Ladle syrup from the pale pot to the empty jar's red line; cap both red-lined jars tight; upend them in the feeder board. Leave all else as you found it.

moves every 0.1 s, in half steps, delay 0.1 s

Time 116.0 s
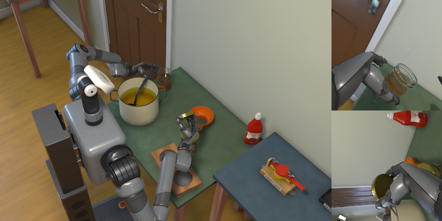C549 R527850547463455581575538555082t517499624i528596625m506598625r483592621e490866412 L486887668589536471469500405096t517513622i529394624m506393624r482393621e396811613

hold
hold
hold
hold
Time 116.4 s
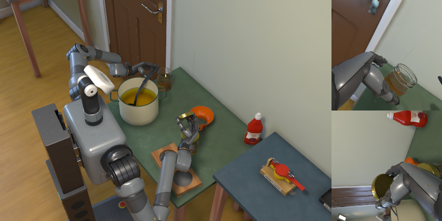C549 R527850547463455581575538555082t517499624i528596625m506598625r483592621e490866412 L486887668589536471469500405096t517513622i529394624m506393624r482393621e396811613

hold
hold
hold
hold
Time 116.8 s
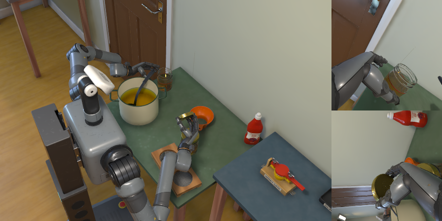C549 R527850547463455581575538555082t517499624i528596625m506598625r483592621e490866412 L486887668589536471469500405096t517513622i529394624m506393624r482393621e396811613

hold
hold
hold
hold
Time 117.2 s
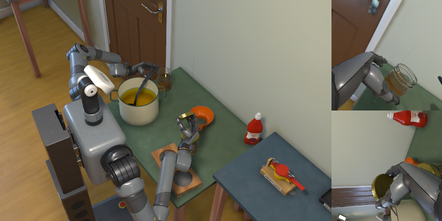C549 R527850547463455581575538555082t517499624i528596625m506598625r483592621e490866412 L486887668589536471469500405096t517513622i529394624m506393624r482393621e396811613

hold
hold
hold
hold
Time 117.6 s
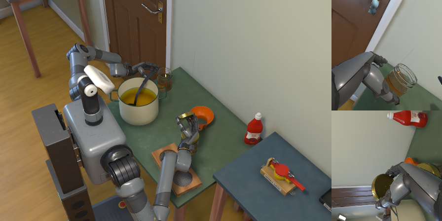C549 R527850547463455581575538555082t517499624i528596625m506598625r483592621e490866412 L486887668589536471469500405096t517513622i529394624m506393624r482393621e396811613

hold
hold
hold
hold
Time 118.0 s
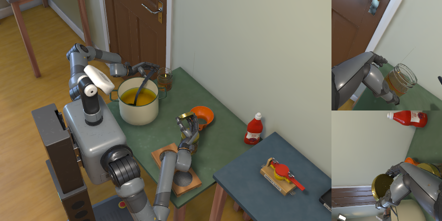C549 R527850547463455581575538555082t517499624i528596625m506598625r483592621e490866412 L486887668589536471469500405096t517513622i529394624m506393624r482393621e396811613

hold
hold
L513508495
L529516491
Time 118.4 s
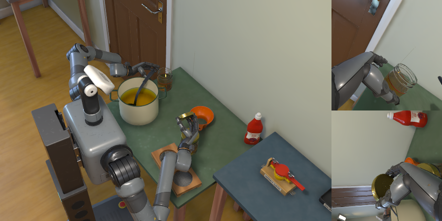C549 R527850547463455581575538555082t517499624i528596625m506598625r483592621e490866412 L486887668589536471469500405096t517513622i529394624m506393624r482393621e396811613

L543522487500498500500
L548522484
L545522483
L538518487
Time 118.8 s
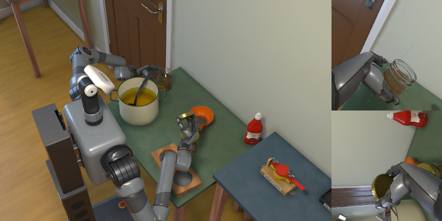C549 R527850547463455581575538555082t517499624i528596625m506598625r483592621e490866412 L494891666589536472470500405096t517513622i529394624m506393624r482393621e400816614

L528516490
L521510493
L512504496
hold
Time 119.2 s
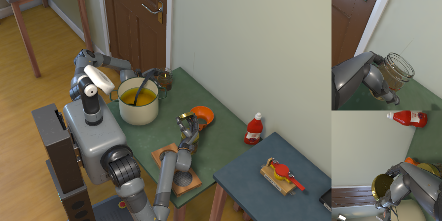C549 R527850547463455581575538555082t517499624i528596625m506598625r483592621e490866412 L501894664589536472470500405096t517513622i529394624m506393624r482393621e404820614

hold
hold
hold
hold
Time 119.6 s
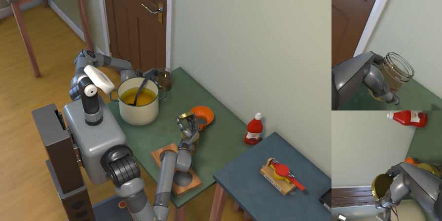C549 R527850547463455581575538555082t517499624i528596625m506598625r483592621e490866412 L501895663589536472470500405096t517513622i529394623m506393624r482393621e404820614

L500500500t500488502m500505500r500505500
Lm500511500r501511500
Lt500490501m500512500r501512500
Lt500490502i500505502m500500501r500502500
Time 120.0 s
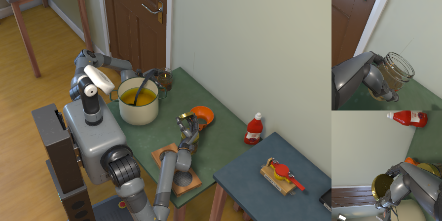C549 R527850547463455581575538555082t517499624i528596625m506598625r483592621e490866412 L501895663589536472470500405092t517505623i529394623m506398624r483399621e404820614

L503500501t501472502i499516504m500502501r500498500
Lt502455498i498524505m500508501
Lt502452495i498526504m500513500r500504501
Lt503452494i498526504m500514500r501509501
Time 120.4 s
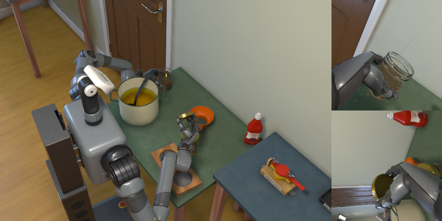C549 R526849547463455581575538555082t517499624i528596625m506598625r483592621e490866412 L502895663589536472470500405087t517502624i529397624m506399625r483400621e404820614

Li498526504
Rt505541497i498472500m499482500 Li498524504m500514500
R500498500499498498500 L499498498i498524504r500508501
R500486504493494495500 L500482500
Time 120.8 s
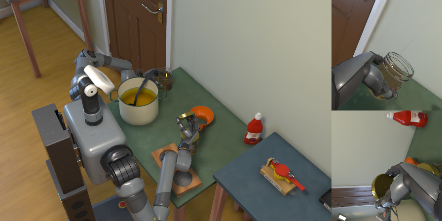C549 R527850547463455581575538555082t517499624i528596625m506598625r483592621e490866412 L502895663589536472470499405086t516501624i529398625m506400625r483402621e404820614

R502472508485488492500 L504460503502502499500
R501462511478482489500 L513428504502504499500
R501454511474478484500 L521408505502508499500
R503454510473478483500e611402492 L526396502500510500500t508451494i498524504m500512500r500508501
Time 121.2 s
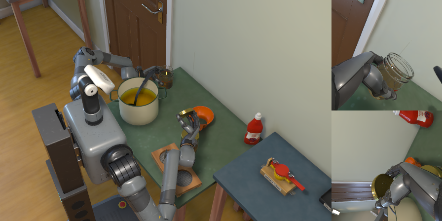C549 R526845549454465582572539557082t518499624i528596625m506598625r483592621e499861411 L502888664588536471469500405086t513503623i529398625m506401625r483402621e403815614

R504454512475478482500e613378495 L533396499500510500500
R506456511476476481500e604360504 L540398486500512500500
R507456510475476479500e588350513 L543406471500514500500
R509456509475478477500e564368519 L546414454500514500500t509450494i498524504r500507501
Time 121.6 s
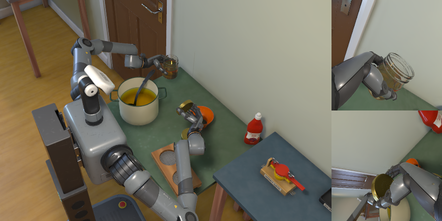C549 R526836552437488577567541561082t518499624i528596625m506598625r483592621e522836410 L509867663586536464461499408087t514503623i529398625m506401625r483402621e402802615

R509454509476480476500t502541497i498472500m499483500e541408526 L548422441500514500500
R507454510479478477500 L549432429502512499500
R508454511479478477500 L550442422502512499500
R508454511480478474500 L546452415500512500500e514468497
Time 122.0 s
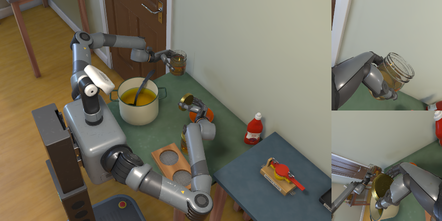C549 R528828554426512566564541565082t517499624i528596625m506598625r483592621e532816416 L520851650582536456453499412087t515503623i529397625m506402625r483403621e403793614

R507456510482478473500 L544456412500512500500e519468497
R509456509482478473500 L542464408500512500500e520478499
R507458510483478473500 L542470404500514500500e522484500
R508458511485478472500 L539474403500512500500e521490501
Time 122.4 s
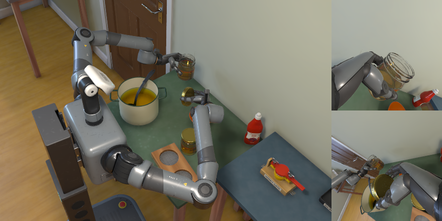C549 R529820555420535549560539570082t516499624i528596625m506598625r483592621e537809425 L530842632578536449445499416087t516503623i529397625m506402625r483403621e406787614

R510462511485478472500 L537478402500512500500e523496501
R509464509487478471500 L535482398500512500500t508450494i498524504m499511500r499506501
R508466507489478470500 L532484397499512498500i498524504m499511500r499506501
R508468507491478471500 L530486397499512498500i498524504m499511500r499506501
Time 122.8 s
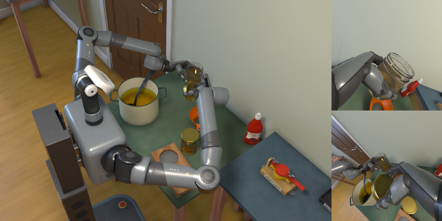C549 R532813557424557531556534576082t516499624i528596625m506598625r483592621e540802436 L539839610573536442438498421087t516503623i529397625m506402625r483403621e410786614

R508470507491478471500 L525490397500512500500t508449494i498524504m499510500r499506500
R508472507492478468500 L521492394500512500500i498524504m499510500r499505500
R510476506492478468500 L517494394499514498500i498524504m499510500r499504500
R509480504495478469500 L509494396499516498500i498524504m499510500r499501500
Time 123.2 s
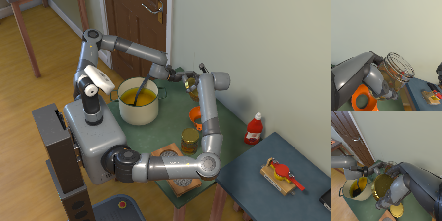C549 R534807558435574515549527583082t516499624i528596625m506598625r483592621e540795445 L545837588567537436432498427088t517504623i529397624m506402625r483404621e416791615

R507482505497478468500 L501494398498516501500i498524504m499510500r499501500
R508486503499478467500 L494496411498516501500i498524504m499510500r499501501
R507490501499478469500 L490496429499514498500i498524504m499510500r499502501
R509496500499478469500 L490498463i498524504m499510500r499505501
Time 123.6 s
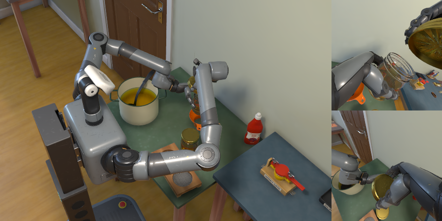C549 R537804559453588503541519589082t516499624i528596625m506598625r483592621e540791451 L547837566559536428424497436088t517504623i529397624m506402625r483403621e422796615

R508502503501478468500 L494498488i498524504m499510500r499506501
R507506501504478469500 Li498524504m499510500r499506500
R508512498504478469500 Li498524504m499510500r499505500
R512522494504476469500 Li498524504m499510500r499505500
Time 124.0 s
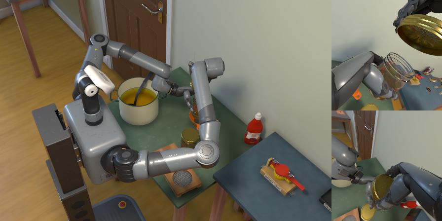C549 R540805559475597498529510595082t516499624i528596625m506598625r483592621e540789452 L546838561557536426422498438088t517504623i529397624m506402625r483404621e423797616

R514532493505478470500e502512478 Li498524504m499510500r499502500
R512534494507482474500t505541497m499483499e502512474 Li499524504m499510500r498501500
R511532494505484479500 Li499524504m499510500r498502501
R504520495503490489500 Li499524504m499510500r499503501
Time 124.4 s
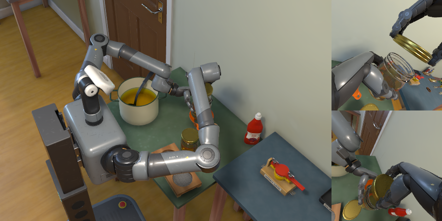C549 R544811558497600499514501599082t517499624i528596625m506598625r483592621e540791448 L546838561557536426422498438088t517504623i529397624m506402625r483403621e423797616

Li499524504m499510500r499505501
Li499524504m499510500r499506501
Li499524504m499510500r499506501
Li499524504m499510500r499505500
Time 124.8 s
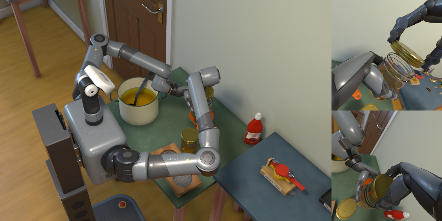C549 R545814558502600501510499599082t518499624i528596625m506598625r483592621e540793447 L546838561557536426422497438088t517504623i529397624m506402625r483403622e423797616

L499496498i499524504m499510500r499505500
Li499524504m499510500r499505500
R497496499 Li499524504m499510500r498503500
Li499524504m499510500r498502500
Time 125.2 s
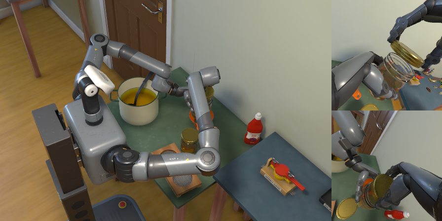C549 R545814558502600501510499599082t518499624i528596625m506598625r483592621e540793447 L546838561557536426422497438088t517504623i529397624m506402625r483404621e423797616

Li499524504m499510500r498502500
Li499524504m499510500r498502501
Li499524504m499510500r498502501
R498502496 Li499524504m499510500r498504501
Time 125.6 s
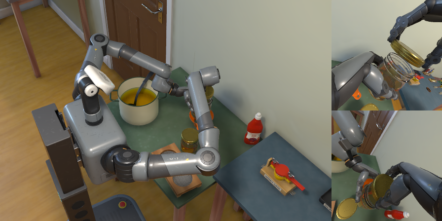C549 R545813558502600501510499599082t518499624i528596625m506598625r483592621e540793447 L546838561557536426422497438088t517504623i529397624m506402625r483403621e423797616

R497504495 Li499524504m499510500r499506501
R496506493t502541497i498472500m499483500 Li499524504m499510500r499506501
R496508493503500501500 Li499523504m499510500r498505500
R496510493 Lt507449494i499523504m499510500r498505500
